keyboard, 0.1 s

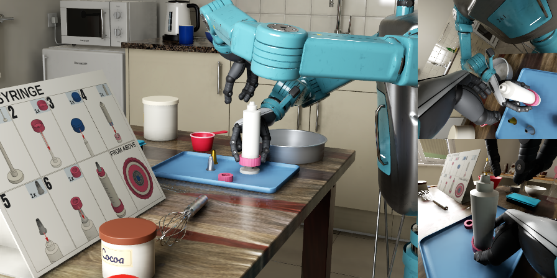R 104 389 1463, 0 79 -61, -100 -1 0, 29, tips 14 16 124, 16 75 125, 6 45 63. L 71 246 1482, -18 97 16, -70 -1 -72, 43, tips 15 -17 125, 21 -76 126, 4 -76 125. Base. Camera 429, 0 23 97, 100 -1 0

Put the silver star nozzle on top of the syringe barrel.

R> x15 L> a11 f9 w2 i3 q8 x5 thumb 0 1 -1 middle 0 -1 0
